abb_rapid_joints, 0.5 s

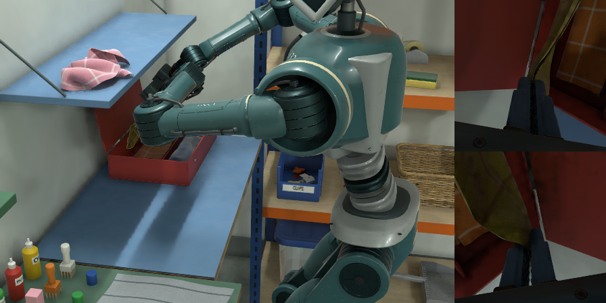R joints 102 41 -125 87 -124 45 -29, 643 -273 131, 64 -10 -76, 76 17 62, 5. L joints 76 4 -87 84 -150 82 1, 576 -67 160, 73 -2 -69, -68 -14 -72, 3. Torso joints 382. Base. Camera -264 1270 799, 37 -83 -42, -92 -40 0
T_ROB_R: MoveAbsJ [102.0,40.6,-124.8,87.5,-123.6,44.7,-28.9], vmax, fine, tool0;
T_ROB_R: g_MoveTo 4.6;
T_ROB_L: MoveAbsJ [76.4,3.7,-87.1,83.9,-149.6,82.0,0.8], vmax, fine, tool0;
T_ROB_L: g_MoveTo 3.4;
Set_torso [382.0];
Set_base [0.0,0.0,0.0];

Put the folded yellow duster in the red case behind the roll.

T_ROB_R: MoveAbsJ [95.4,37.6,-121.4,78.4,-125.6,40.6,-31.6], vmax, fine, tool0;
T_ROB_R: g_MoveTo 6.5;
T_ROB_L: MoveAbsJ [77.2,1.5,-91.9,75.5,-149.2,74.7,2.4], vmax, fine, tool0;
T_ROB_L: g_MoveTo 5.4;
Set_base [-0.2,0.1,0.0];
